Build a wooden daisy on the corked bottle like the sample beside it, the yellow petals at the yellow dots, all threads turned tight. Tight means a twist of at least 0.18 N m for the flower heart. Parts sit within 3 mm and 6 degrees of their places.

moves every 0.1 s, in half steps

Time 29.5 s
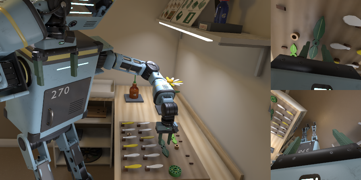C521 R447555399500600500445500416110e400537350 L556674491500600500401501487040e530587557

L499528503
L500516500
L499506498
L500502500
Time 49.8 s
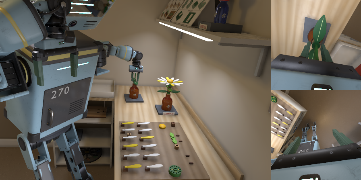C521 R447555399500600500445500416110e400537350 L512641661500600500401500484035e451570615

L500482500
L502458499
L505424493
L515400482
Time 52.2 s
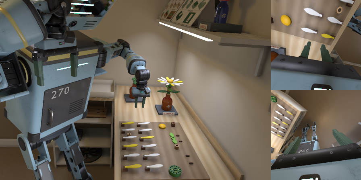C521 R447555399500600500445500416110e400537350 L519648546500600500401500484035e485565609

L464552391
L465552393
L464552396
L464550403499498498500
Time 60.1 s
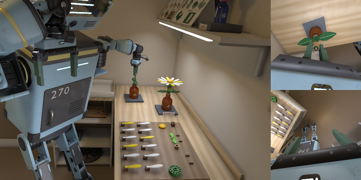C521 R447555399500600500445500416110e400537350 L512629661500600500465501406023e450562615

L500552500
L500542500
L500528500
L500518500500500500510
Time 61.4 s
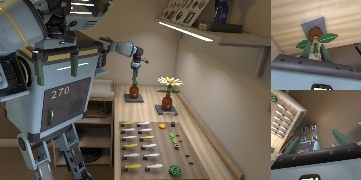C521 R447555399500600500445500416110e400537350 L512630660500600500465500406032e450562615

L520392451500510500500
L534410424500516500500
L546440401500520500500e491476496
L552468386500524500509e502490499
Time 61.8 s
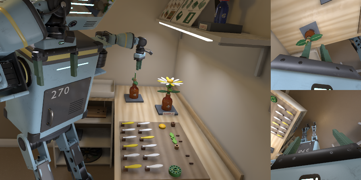C521 R447555399500600500445500416110e400537350 L517611648500600500457500410032e447553614

L553492381500526500500
L553508381498526501500
L553520381498526501500
L554530383498526501500
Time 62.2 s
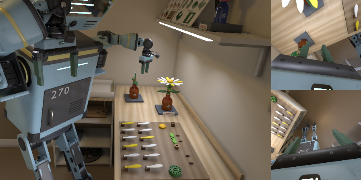C521 R447555399500600500445500416110e400537350 L529611619500600501439500421041e452552614

L552536386499524498500e552516502
L551542385499524498500e560520500
L550544387498526501500
L550550387498526501500
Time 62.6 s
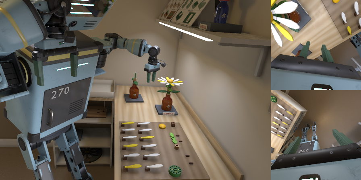C521 R447555399500600500445500416110e400538350 L540619594500600500425500434041e466555613

L547552391499524498500
L547554391499524498500
L548556393500524500500
L548560393500524500500
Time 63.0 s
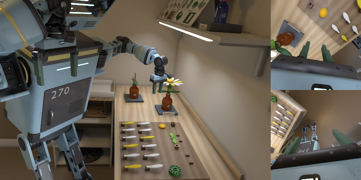C521 R447555399500600500445500416110e400537350 L550631570500600500414500448041e485559609

L549560395500524500500
L548560396500524500500
L547562394499524498500
L548564396499522498500
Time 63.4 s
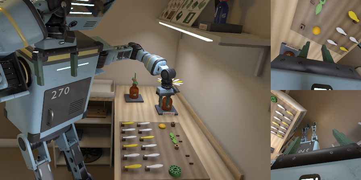C521 R447555399500600500445500416110e400537350 L560644547500600500407500464041e505567597

L548566396500522500500e581538425
L546566397500524500500e576540416
L546562401499522498500e565540413
L540566409500520500500
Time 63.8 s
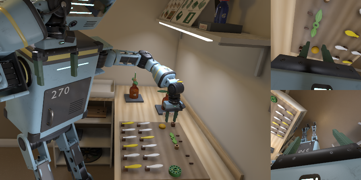C521 R447555399500600500445500416110e400537350 L569658525500600500402500481041e521576579

L531560433499516498500
L518554459499510498500
L508536486
L502518496
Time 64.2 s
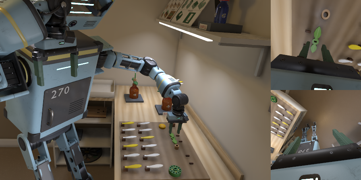C521 R447555399500600500445500416110e400537350 L574669514500600500401500489041e527583567

hold
L500502500
hold
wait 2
L499510503
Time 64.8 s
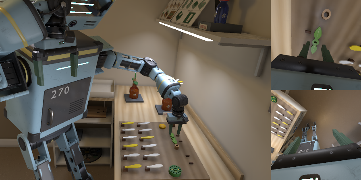C521 R447555399500600500445500416110e400537350 L574670514500600500401500488041e527584567

L499524503500502500500
L501534502
L501536502
L500528500
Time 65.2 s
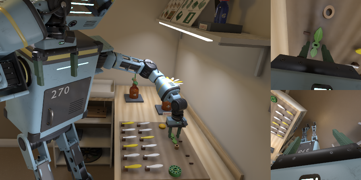C521 R447555399500600500445500416110e400537350 L574677515500600500401500489041e527586565

L500518500
hold
hold
L500500500500500500475
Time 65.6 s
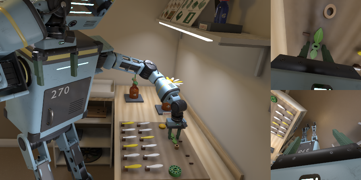C521 R447555399500600500445500416110e400537350 L574679515500600500401500489041e527588565

hold
hold
hold
hold
hold
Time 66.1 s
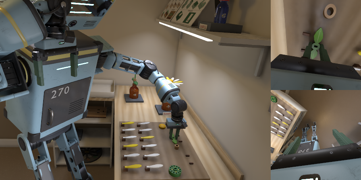C521 R447555399500600500445500416110e400537350 L574679515500600500401500489026e527588565

L500480500
L498454504500498500500
L488420519500490500500
L476396535500482500500
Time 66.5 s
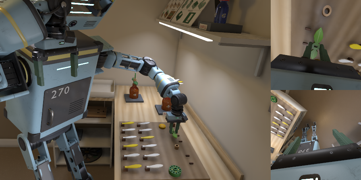C521 R447555399500600500445500416110e400537350 L572667517501600500401501484026e526583570

L468388551500474500500
L462390562501470502500
L459394573501466502500
L458400578501466502500
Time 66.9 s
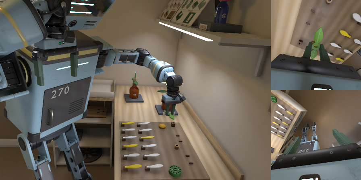C521 R447555399500600500445500416110e400537350 L564643531501600500407501463026e516572586

L457406585499464503500
L456414591500464500500
L455422601500464500500e413468565
L454430603501464502500e407478559
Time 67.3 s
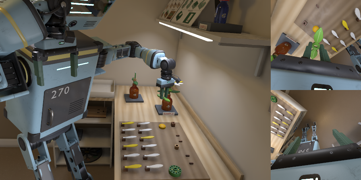C521 R447555399500600500445500416110e400537350 L555626552501600500420500440026e500564601

L454438608501464502500
L455444612501462502500
L454456615501464502500
L456460619500464500500
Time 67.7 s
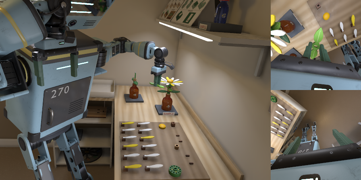C521 R447555399500600500445500416110e400537350 L546614576500600500439500421026e479560611

L457468620500464500500
L456474623500464500500e419494513
L456480623500466500500e430498506
L459484624501466502500e438498504
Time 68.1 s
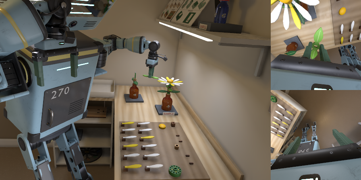C521 R447555399500600500445500416110e400538350 L537609603500600499462499408026e462559614

L460488625503468501500e450494502
L458496626502468499500e459496501
L458502626502468499500e470498501
L461502627500468500500e484500500
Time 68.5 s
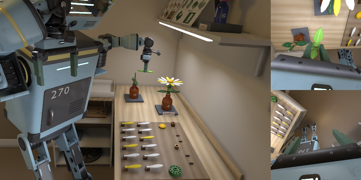C521 R447555399500600500445500416110e400537350 L528608630500600499485499401026e453558615

L462508624501468502500e497502499
L463512623503470501500
L465514622503472501500
L467516614503474501500
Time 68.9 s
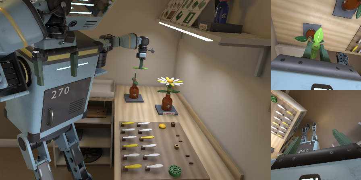C521 R447555399500600500445500416110e400537350 L521611653500600499505499400026e455559615

L475520591502478499500
L484522563502484499500
L494518534
L500514512
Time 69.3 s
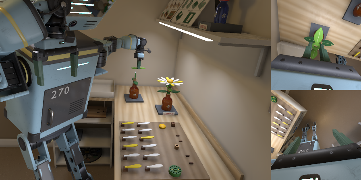C521 R447555399500600500445500416110e400537350 L517615668500600499517499401026e461561615

L503508501
hold
hold
hold
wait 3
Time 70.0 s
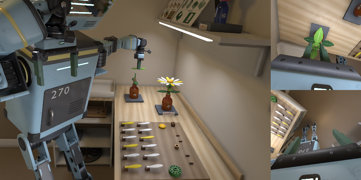C521 R447555399500600500445500416110e400537350 L517616668500600500517500401026e462561615

L494502490500498500500
L485506479
L476510470
L473512465
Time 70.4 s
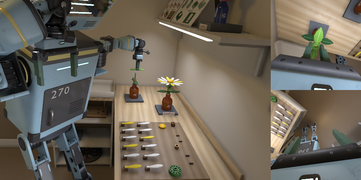C521 R447555399500600500445500416110e400537350 L514617664500600500517500402026e455561615

L481516472
L490518483
L496516493
L499512498
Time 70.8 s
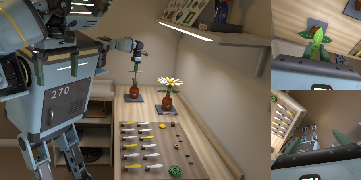C521 R447555399500600500445500416110e400537350 L512621660500600500517500402026e449562615

hold
hold
L500500500
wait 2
L500504500
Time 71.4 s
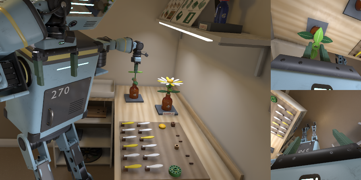C521 R447555399500600500445500416110e400537350 L512621660500600500517500402026e449563615

L500508500
L500510500
L501508502
L501504502
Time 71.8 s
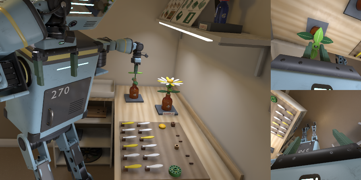C521 R447555399500600500445500416110e400537350 L512623661500600500518500402026e449563615

L500502500
hold
hold
L500516500
L500532500
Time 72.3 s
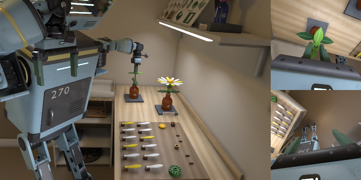C521 R447555399500600500445500416110e400537350 L512624660500600500517500402026e449564615

L500544500
L500546500
L500536500
L500522500500500500510
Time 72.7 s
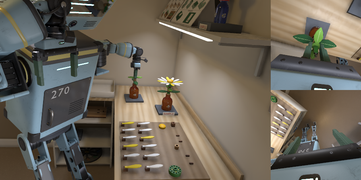C521 R447555399500600500445500416110e400537350 L512633661500600500518500402026e450568615

L500508500500500500509
L500502500
hold
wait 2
L500478500
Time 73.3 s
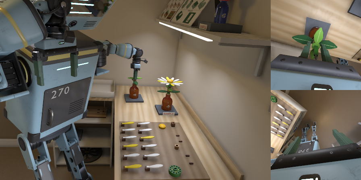C521 R447555399500600500445500416110e400537350 L512635661500600500518500402035e450568615

L501454497
L506420483
L515400463
L527410431
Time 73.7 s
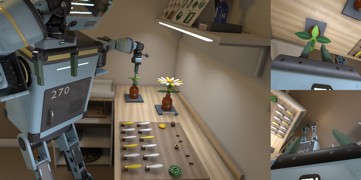C521 R447555399500600500445500416110e400537350 L513619657501600500518500402035e448561615

L538436403e487476498
L544464386e495488499
L548484379e504494500
L548500377e517498502
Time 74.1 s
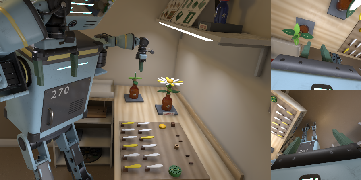C521 R447555399500600500445500416110e400537350 L522610634500600500517500402035e447557614

L549508374500498500500e529502502
L547518375e540504502
L548524377e549506501
L548528379e561506501
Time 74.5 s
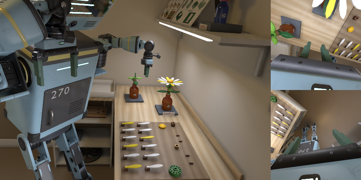C521 R447555399500600500445500416110e400537350 L532613607500600501518501402035e454558615

L548534379e571508498
L547538382e578510494
L545542383500502500500e585512487
L545544383e591514481
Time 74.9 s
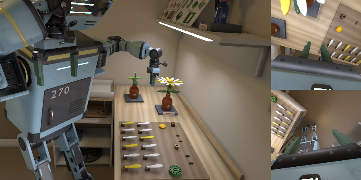C521 R447555399500600500445500416110e400537350 L541620581500600500518501402035e471560613

L545546383
L547546387
L545550388
L545552388
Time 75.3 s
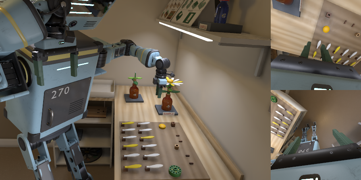C521 R447555399500600500445500416110e400537350 L551631556500600500518500402035e493563605

L544554389
L544554389
L544556389
L545558390
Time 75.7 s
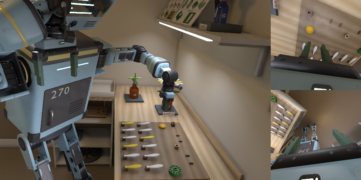C521 R447555399500600500445500416110e400537350 L560643531499600500518500402035e513570590

L543558391e575530410
L542558390
L545556390501500497500
L542560394
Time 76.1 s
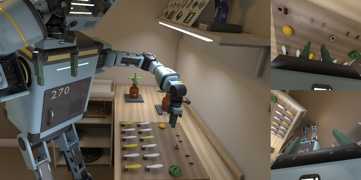C521 R447555399500600500445500416110e400537350 L568655508499600500518501402035e527577569

L540558402
L529556427
L518552455
L510536482
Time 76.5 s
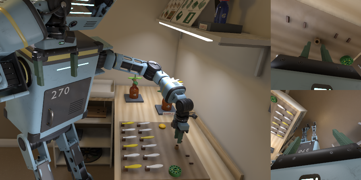C521 R447555399500600500445500416110e400537350 L574667491499600501518501402035e532586550

L504518495
L501506502
hold
hold
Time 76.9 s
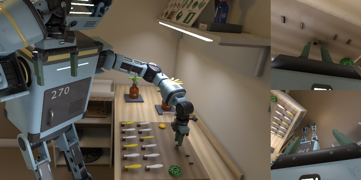C521 R447555399500600500445500416110e400537350 L575670490500600500518500402035e532587549

hold
hold
L498510501
L497522502e500502496
L497532502
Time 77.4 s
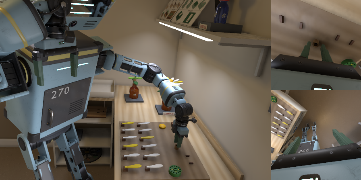C521 R447555399500600500445500416110e400537350 L574673491500600500518500402035e532588548

L498532501
L497526499
L500514500
L500506500
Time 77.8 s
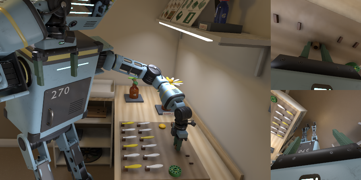C521 R447555399500600500445500416110e400537350 L574678491500600500518500402035e532590547

hold
hold
L500500500500500500477
hold
hold
